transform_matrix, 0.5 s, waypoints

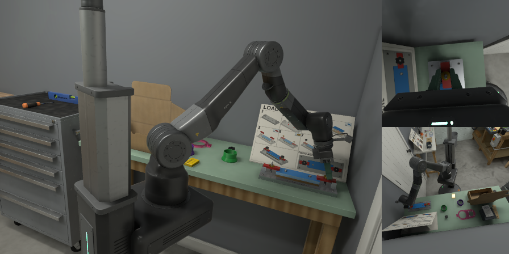R 641 -324 925, 14 -31 -94, -92 -39 0, 22. Base. Camera -424 -579 1382, 68 67 -30, 72 -69 7
matrix: 0.370 -0.919 0.135 0.641 -0.866 -0.394 -0.309 -0.324 0.337 -0.003 -0.941 0.925; gripper: 0.022
base: 0.000 0.000 0.000

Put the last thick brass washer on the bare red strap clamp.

matrix: 0.370 -0.919 0.135 0.641 -0.866 -0.394 -0.310 -0.324 0.338 -0.003 -0.941 0.922; gripper: 0.040
